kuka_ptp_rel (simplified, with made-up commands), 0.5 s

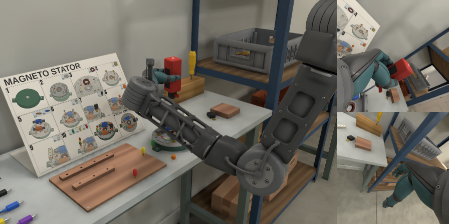R joints 82 30 -107 131 35 -89 107, 384 -30 109, 0 0 -100, 100 0 0, 86, tips 15 -4 125, 24 97 125, 6 98 125, -10 40 66. L joints -3 18 45 101 92 -75 24, 470 457 214, 38 -92 -11, -92 -39 7, 35, tips 12 -23 124, 21 -72 126, 4 -74 126, -12 -76 122. Torso joints 407. Base. Camera -473 733 529, 88 -25 -41, -27 -96 1

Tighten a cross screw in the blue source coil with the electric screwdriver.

R: GRIP(86.2)
L: GRIP(20.6)
